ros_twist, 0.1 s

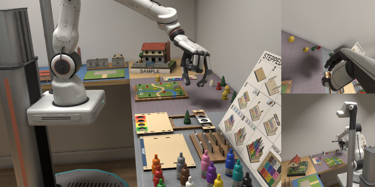R 623 -77 109, -8 -23 -97, 89 -45 3, 35, tips 21 38 177, 33 96 178, 9 93 178, -14 57 94, -30 56 84. Base. Camera 542 -1332 464, -11 95 -30, 99 10 -5

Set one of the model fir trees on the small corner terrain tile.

twist: {linear: {x: 0.108, y: -0.092, z: -0.012}, angular: {x: -0.16, y: 0.07, z: 0.59}}
gripper: {position: 0.031}
thumb: {thumb_x: 0.001, thumb_y: -0.010, thumb_z: 0.008}
index: {index_x: 0.000, index_y: -0.022, index_z: 0.008}
middle: {middle_x: 0.000, middle_y: 0.031, middle_z: 0.009}
ring: {ring_x: 0.000, ring_y: 0.000, ring_z: 0.040}
little: {little_x: 0.000, little_y: 0.000, little_z: 0.040}
cmd_vel: {linear: {x: 0.000, y: 0.000}, angular: {z: 0.00}}
